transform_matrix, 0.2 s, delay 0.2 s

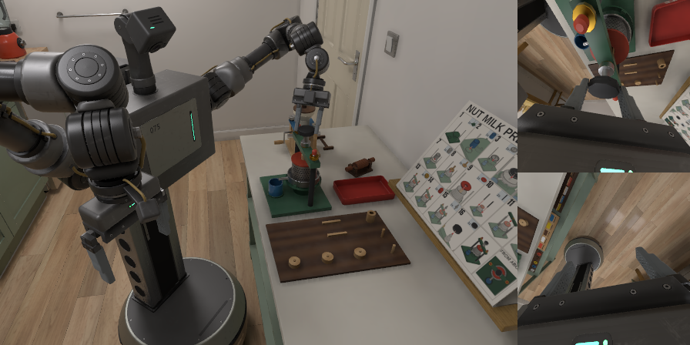R 423 -386 344, 0 0 -100, 0 -100 0, 110. L 412 296 257, 10 -46 -88, 98 21 0, 53. Base. Camera 810 -620 768, -44 70 -56, 85 53 -2
right matrix: 1.000 -0.001 0.000 0.423 -0.001 -1.000 0.000 -0.386 0.000 0.000 -1.000 0.344; gripper: 0.110
left matrix: -0.183 0.978 0.097 0.412 0.863 0.207 -0.461 0.296 -0.471 -0.001 -0.882 0.257; gripper: 0.053
base: 0.000 0.000 0.000

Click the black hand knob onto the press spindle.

left matrix: -0.183 0.978 0.097 0.411 0.863 0.207 -0.460 0.295 -0.471 0.000 -0.882 0.250; gripper: 0.043
base: 0.000 0.000 -0.001
